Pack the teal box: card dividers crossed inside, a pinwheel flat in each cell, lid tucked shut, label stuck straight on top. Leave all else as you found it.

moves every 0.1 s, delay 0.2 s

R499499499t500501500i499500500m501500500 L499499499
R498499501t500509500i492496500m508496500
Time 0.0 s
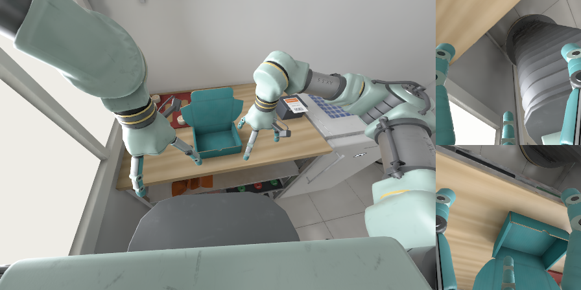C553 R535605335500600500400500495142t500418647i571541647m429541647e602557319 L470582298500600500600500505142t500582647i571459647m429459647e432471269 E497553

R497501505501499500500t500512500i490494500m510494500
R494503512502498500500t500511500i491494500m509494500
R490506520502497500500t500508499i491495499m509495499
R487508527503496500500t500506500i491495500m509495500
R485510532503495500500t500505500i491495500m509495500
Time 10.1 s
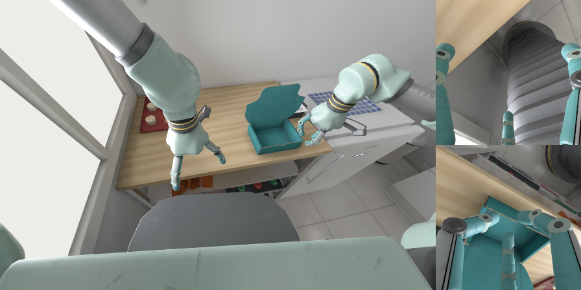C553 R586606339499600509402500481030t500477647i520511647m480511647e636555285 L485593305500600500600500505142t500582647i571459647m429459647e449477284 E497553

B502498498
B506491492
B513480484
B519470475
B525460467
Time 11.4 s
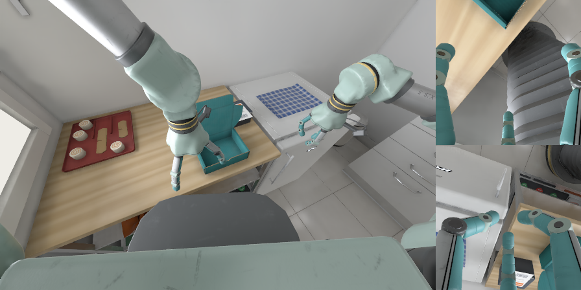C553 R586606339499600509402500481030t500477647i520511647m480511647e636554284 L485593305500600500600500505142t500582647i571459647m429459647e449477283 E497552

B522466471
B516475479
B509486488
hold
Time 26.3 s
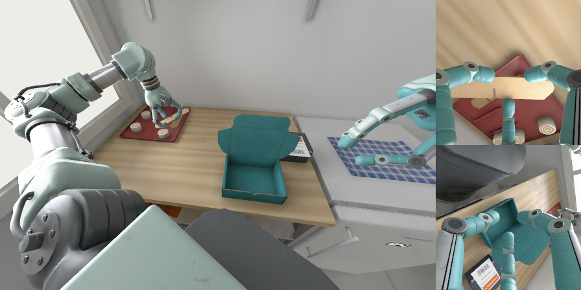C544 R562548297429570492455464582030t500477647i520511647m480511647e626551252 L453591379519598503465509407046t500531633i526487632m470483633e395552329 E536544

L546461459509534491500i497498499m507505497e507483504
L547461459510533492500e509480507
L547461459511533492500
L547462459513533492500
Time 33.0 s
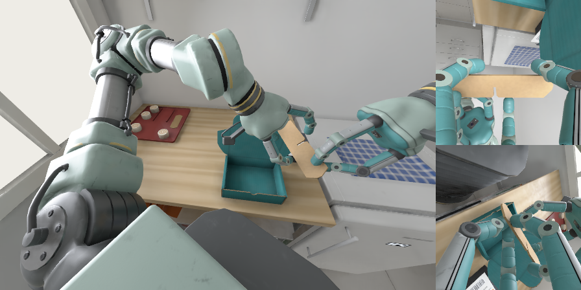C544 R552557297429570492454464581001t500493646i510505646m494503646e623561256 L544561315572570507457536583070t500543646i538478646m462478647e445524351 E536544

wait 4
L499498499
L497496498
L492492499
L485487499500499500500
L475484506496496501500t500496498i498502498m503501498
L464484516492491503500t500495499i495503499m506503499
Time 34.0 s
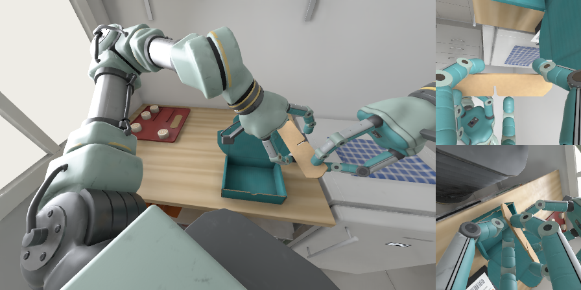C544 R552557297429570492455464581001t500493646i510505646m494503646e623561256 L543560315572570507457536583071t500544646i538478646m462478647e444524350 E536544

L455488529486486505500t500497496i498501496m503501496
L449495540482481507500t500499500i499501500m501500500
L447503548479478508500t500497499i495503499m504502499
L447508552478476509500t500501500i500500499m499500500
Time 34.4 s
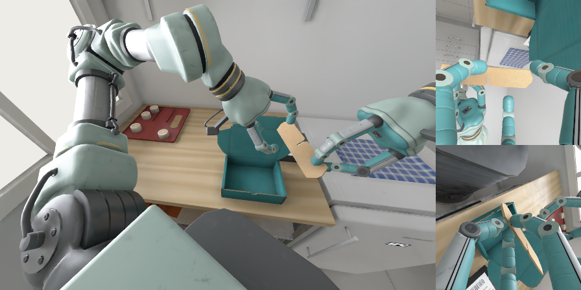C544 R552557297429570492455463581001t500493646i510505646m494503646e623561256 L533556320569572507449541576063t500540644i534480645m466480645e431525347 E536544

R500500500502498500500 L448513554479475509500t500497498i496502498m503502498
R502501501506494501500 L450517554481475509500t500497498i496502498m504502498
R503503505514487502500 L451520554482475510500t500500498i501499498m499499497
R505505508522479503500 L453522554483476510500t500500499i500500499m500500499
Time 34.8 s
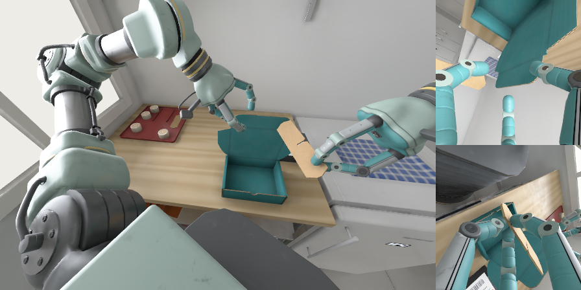C544 R552558297429570492454463581001t500493646i510505646m494503646e623561256 L515558337561579505429551548060t500539643i532482643m467481644e414534341 E536544

R507507512528473503500 L453525555484476510500t500502499i504498499m497498499e486513492
R508508514532469503500 L454527555486476510500m498499499
R508508514533468503500i490495494m510494494 L455529554487476510500
R507508514534467504500t500509495i489494493m511494493 L456530553488476510500
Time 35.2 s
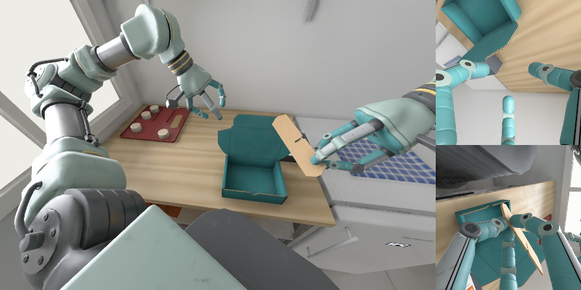C544 R553559300429570492441447561001t500493646i510505646m494503646e623561256 L499566355550586504414549515058t500538641i532482641m468481642e406541338 E536544

R508508514534467504500t500510495i487493493m513493492 L457531553489476510500
R508509514535466504500 L457532553490476511500
R508509514534467504500i487493493 L457533553491476511500
R507508514534467504500 L457534552492476511500
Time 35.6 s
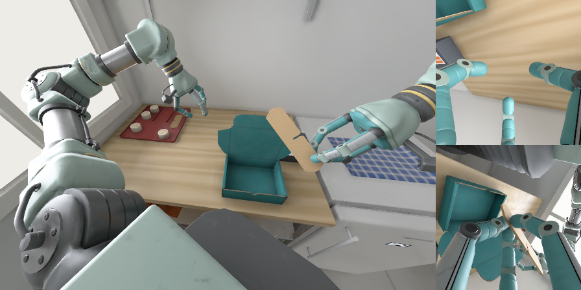C544 R556562305429570492430430512000t500494646i510505646m494503646e623560257 L483576374540592502410539484061t500539641i534481641m466480641e404544336 E536544

R507507512530471503500i487492492 L457534552493476511500e517498513
R505505509524477502500 L457534551493476511500
R504503505516485501500 L457534551494477511500
R502501502t500507497i491495495m509495495 L457534551495477511500
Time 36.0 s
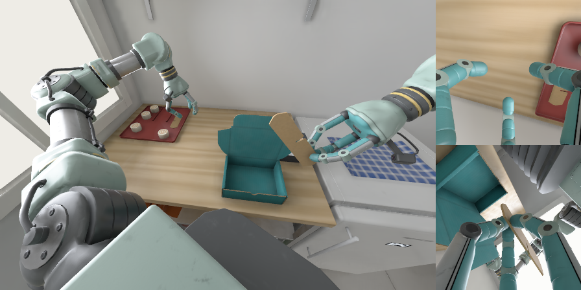C544 R558565310429569491439432460000t500494646i510505646m494504646e622559258 L469588392527596501414525455061t500539641i534481641m466480641e407545339 E536544

L457533549496478512500
L460530545497479511500
Rt500507496 L464526539498481510500
L471520531499485508500
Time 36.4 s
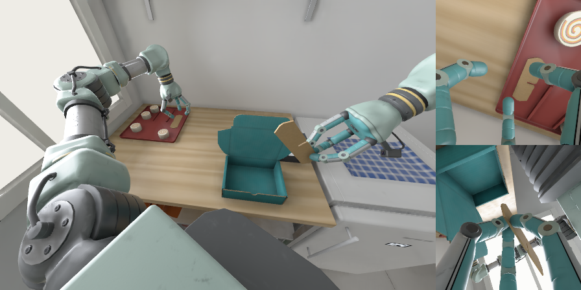C544 R559567312429570491446438443001t500494646i510506646m494504646e622558258 L453601409515599499427510433061t500539641i534481641m466480641e416546345 E536544

L479514523500489506500
L488507513
L496502505501497502500
hold
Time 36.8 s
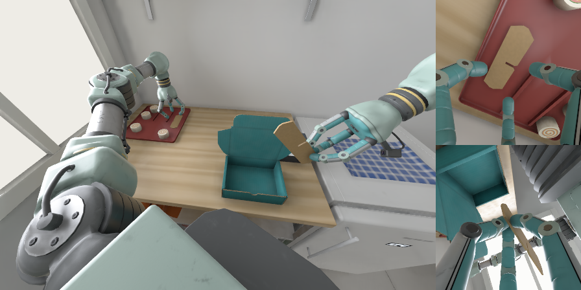C544 R559567312429570492446438443001t500494646i510506646m494504646e622558258 L442609421506600498441501420061t500539641i534481641m466480641e429549352 E536544

hold
hold
hold
hold
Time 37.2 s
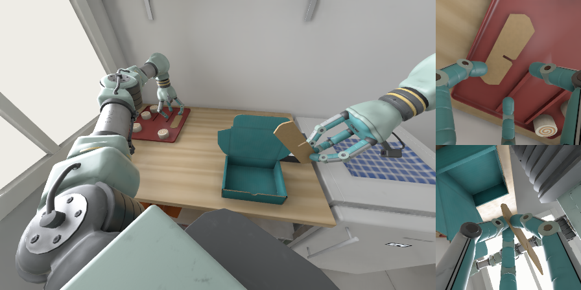C544 R559567312429570492446438443001t500494646i510506646m494504646e622558258 L441610423504600498443501418061t500539641i534481641m466480641e433550353 E536544

L500498497
L500497495
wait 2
L501498497
hold
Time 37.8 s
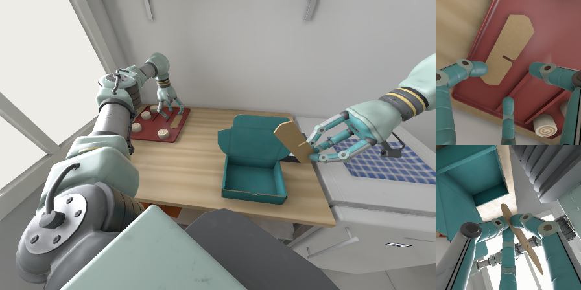C544 R559567312429570492446438443001t500494646i510506646m494504646e622558258 L441610423504600498443501418061t500539641i534481641m466480641e432549352 E536544

hold
L502501495500500501500
L503504491501500502500
L505510488501500503500
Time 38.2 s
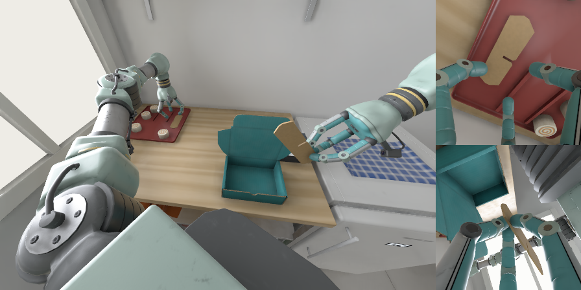C544 R559567312429570492446438443001t500494646i510506646m494504646e622558258 L441610423504600498443501418061t500539641i534481641m466480641e432549353 E536544

L506515487502501503500
L504518489e493504499
L503517493
L502513496
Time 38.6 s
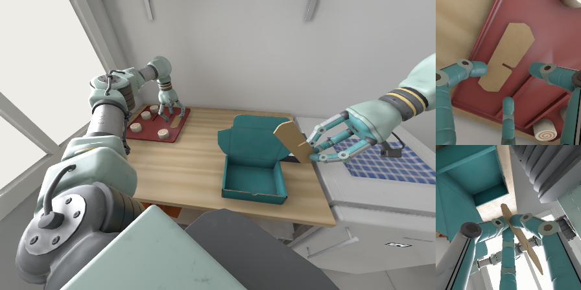C544 R559567312429570492446438443001t500494646i510506646m494504646e622558258 L442613420501600499443500418061t500539641i534481641m466480641e427550351 E536544

L501508498
L500506498
L500506498t500498498i496502495m504502495
L500508498t500495494i495503494m505503494
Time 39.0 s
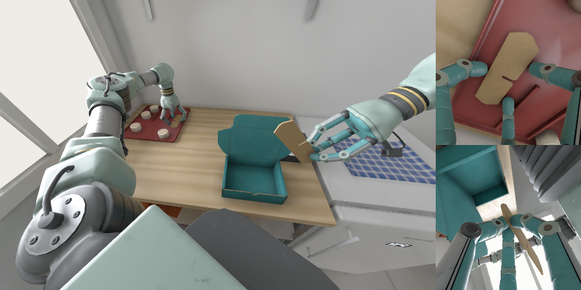C544 R559566312429570492446438443001t500494646i510506646m494504646e622558258 L443618419500600500442500419061t500539641i534481641m466480641e425550350 E536544

L500508499i496503494m504503494
L500506500i496502496m504502496
L499504500i501499501m500500499
Lt500499500m500499501
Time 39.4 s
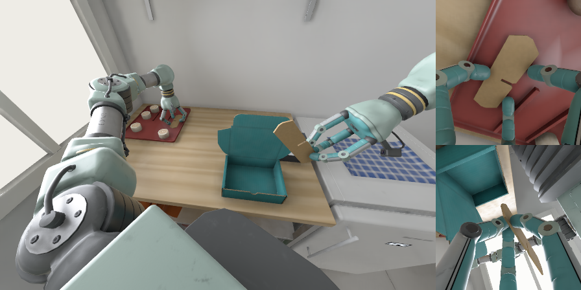C544 R559566312429570492446438443001t500494646i510506646m494504646e622558259 L442619419500600500442500419052t500535635i529483635m471483635e426551351 E536544

L498503499t500497499m499499501
Lt500496499
Lt500495499
L499502498500499501500t500495499
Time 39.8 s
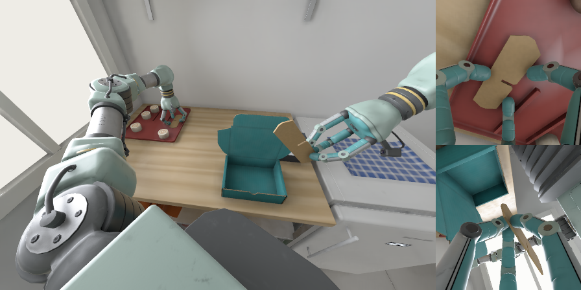C544 R559566312429570492446438443001t500494646i510506646m494504646e622558259 L442620419501600500442500419051t500534634i530484634m472484634e426552351 E536544

hold
L500500498
L500498499t500502501i498501500m500501500
L500495499t500499500i495503499m504502499
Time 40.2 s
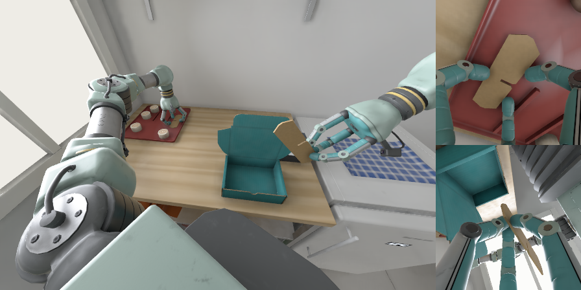C544 R559566312429570492446438443001t500494646i510506646m494504646e622558259 L442620419501600500442501418049t500531634i530483634m472483634e425552351 E536544

L500491498t500498499i493504498m505503498
L500487497
L501484495i493504496m504501497
L501483493t500497498m503500498
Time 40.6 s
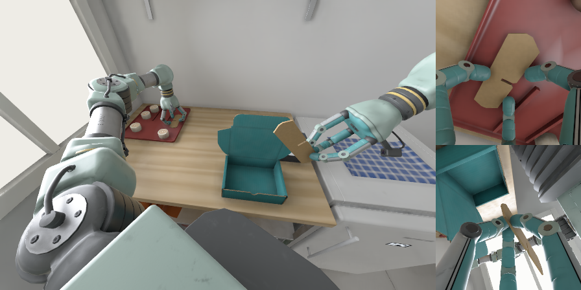C544 R559566312429570491446438443001t500494646i510506646m494504646e622558258 L442619419500600500442500418048t500531634i530483634m473485634e425551350 E536544

L502481492
L502480491
L502479491
L502480491
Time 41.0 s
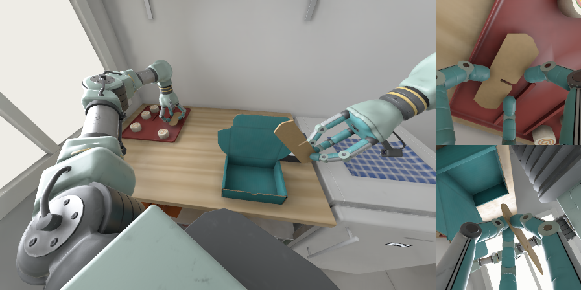C544 R559566312429570492446438443001t500494646i510506646m494504646e622558258 L442614418500600500442500418046t500531633i530483634m474487632e423549349 E536544

L502483492i493505496m502498500
L502488494
L501493496
hold
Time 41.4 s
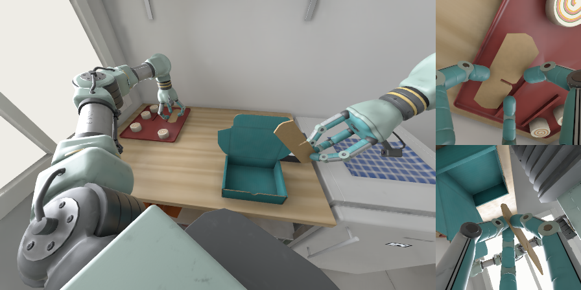C544 R559566312429570492446438443001t500494646i510506646m494504646e622558258 L443608416500600500443500418046t500530633i530483634m474487632e421546348 E536544

hold
Li493506496m502497500
hold
hold
L500498499
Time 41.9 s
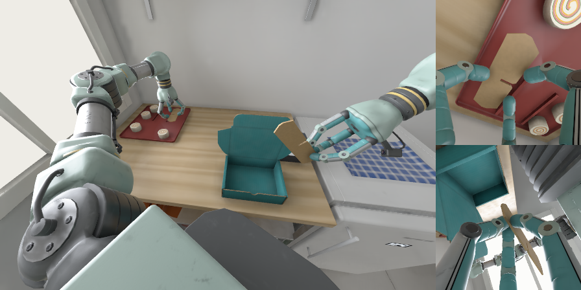C544 R559566312429570492446438443001t500494646i510506646m494504646e622558258 L443607415500600500443500418046t500530633i530483634m474486632e420546347 E536544

hold
hold
hold
L504496493500500499500
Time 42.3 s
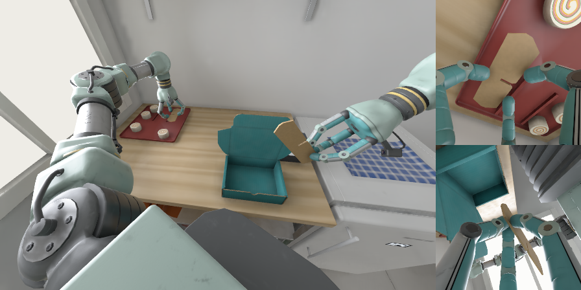C544 R559566312429570492446438443001t500494646i510506646m494504646e622558258 L443607415500600500443500418047t500530633i530483634m474485632e421546348 E536544

L510493488500499498500
L518487479500499497500
L525482472501498496500
L530478467501498495500
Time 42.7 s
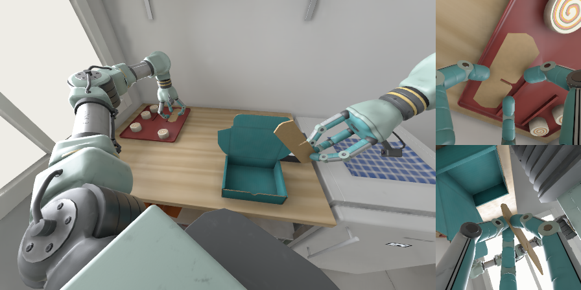C544 R559566312429570492446438443001t500494646i510506646m494504646e622558258 L445606413501600500443501418047t500530633i530483634m474485632e419546347 E536544

L532476465501497494500e485492490
L533475465500497494500e489489491
L533474466500497494500e492490493
L533473466500498494500
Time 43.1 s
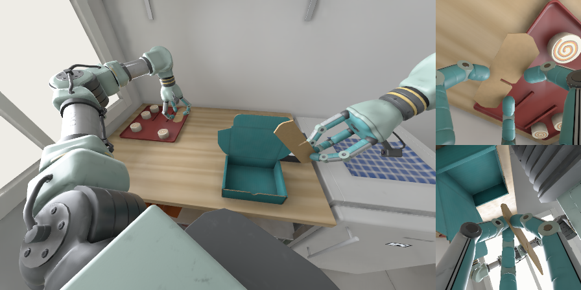C544 R559566312429570492446438443001t500494646i510506646m494504646e622558258 L455599403507600501445505416047t500530633i530483634m474485632e413544343 E536544

L532471467500498494500
L532470467500498494500
L531470467499498495500
L532470468499499495500
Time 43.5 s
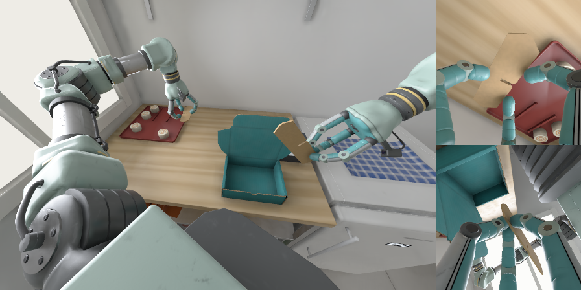C544 R559566312429570492446438443001t500494646i510506646m494504646e622558258 L466591393514599502448509415047t500530633i530483634m474485632e410541340 E536544

L532470468500499495500
L532470468500499495500
L532469468500499495500
L532469468500499495500
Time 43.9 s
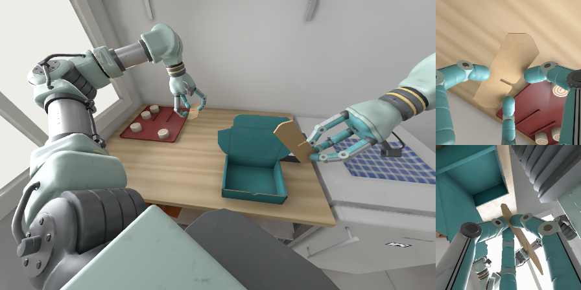C544 R559566312429570492446438443001t500494646i510506646m494504646e622558258 L477581383519598502450512414047t500530633i530483634m474485632e410538340 E536544

L531469468500499495500
L531469468500498494500
L531469468500498494500
L532469469500499494500e513478500
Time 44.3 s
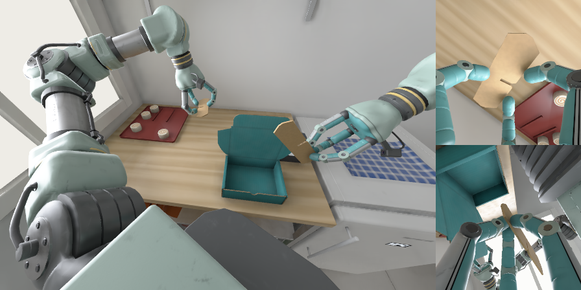C544 R559566312429570492446438443001t500494646i510506646m494504646e622558258 L487572373525597503452515413047t500530633i530483634m474485632e412533340 E536544

L532469468500499495500
L532469468500499495500
L531469468500499495500
L532470468500499494500
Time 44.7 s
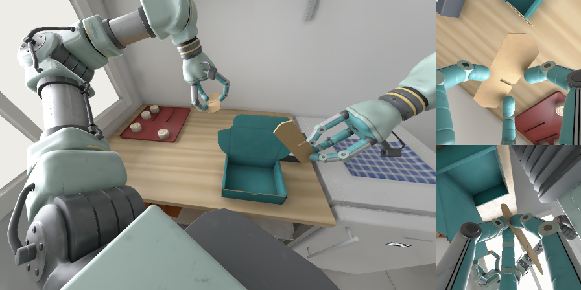C544 R559566312429570492446438443001t500494646i510506646m494504646e622558258 L498562363531595504455518413047t500530633i530483634m474485632e415526339 E536544

L531471468500499494500
L532471467500499494500
L532471467500499494500
L533472467500499494500
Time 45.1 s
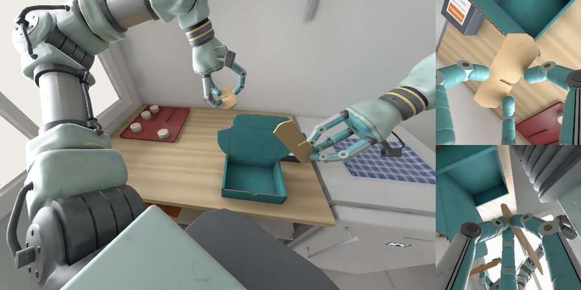C544 R559566312429570492446438443001t500494646i510506646m494504646e622558258 L509552352537593504457521412047t500530633i530483634m474485632e420519339 E536544

L533472466500499493500
L533474466500499493500
L532475465500499493500
L533477465500499492500
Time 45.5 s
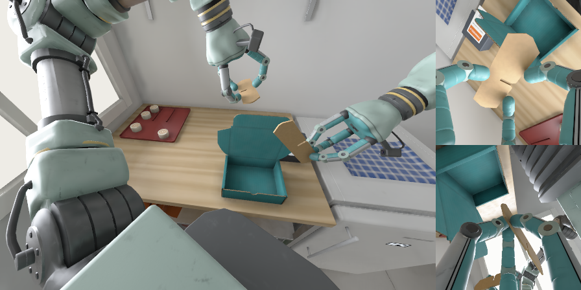C544 R559566312429570492446438443001t500494646i510506646m494504646e622558258 L520543342543590505460524411047t500530633i530483634m474485632e426511338 E536544

L533479464500499492500
L534483463501499491500
L534487462501500490500
L533494461501500489500e518486495
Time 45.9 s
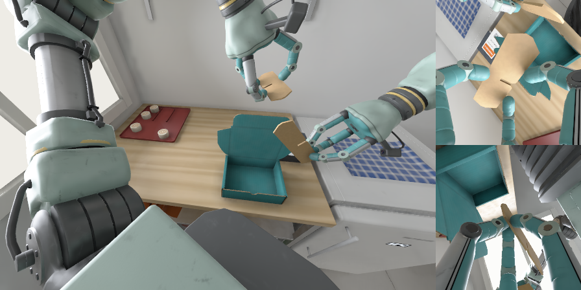C544 R559566312429570492446438443001t500494646i510506646m494504646e622558258 L531536331550586506464527411047t500530633i530483634m474485632e433504336 E536544

L531502461500500487500
L526514464501499487500
L521525469501499487500
L516532476501499489500
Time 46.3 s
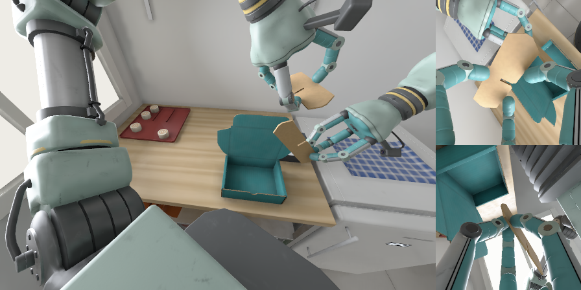C544 R559566312429570492446438443001t500494646i510506646m494504646e621558258 L542534319561579507468532411047t500530633i530483634m474485632e439498334 E536544

L513535482500500490500
L512531488
L512526493
L510518497
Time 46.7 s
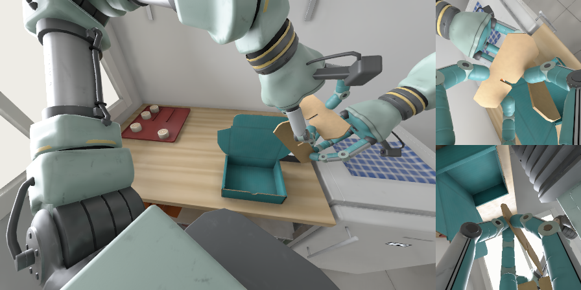C544 R559566312429570492446438443001t500494646i510506646m494504646e621558258 L548545311570571508473537411047t500530633i530483634m474485632e443498335 E536544

L508512499
hold
L502502499
hold
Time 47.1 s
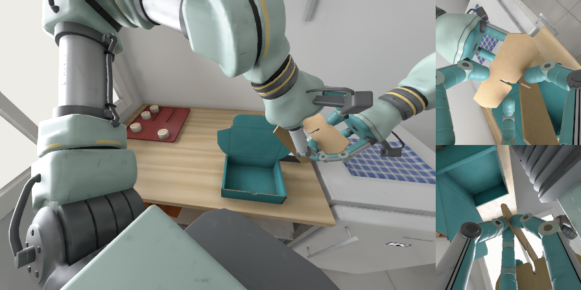C544 R559566312429570492446438443001t500494646i510506646m494504646e621558258 L552551310571570508474537411047t500530633i530483634m474485632e448500337 E536544

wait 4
L499499500
hold
hold
hold
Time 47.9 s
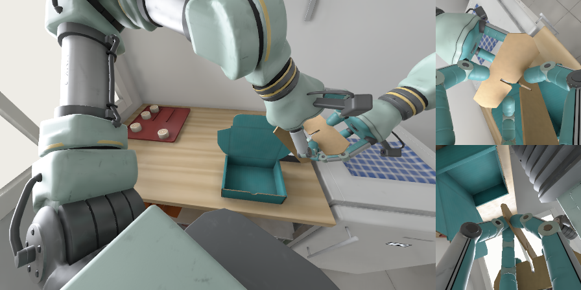C544 R559566312429570492446438443001t500494646i510506646m494504646e621558258 L552551310571570508474537411047t500530633i530483634m474485632e449500338 E536544

hold
L499500498
L499502498499500500500
L498503498
L497503498
L496503498
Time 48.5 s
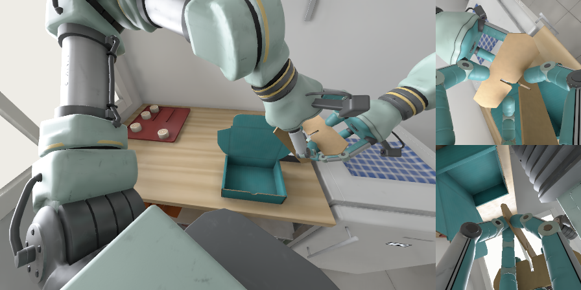C544 R559566312429570492446438443001t500494646i510506646m494504646e621558258 L552552310571570508474537411047t500530633i530483634m474485632e448500338 E536544

L495504498
L495506498
L494507498
L495507498
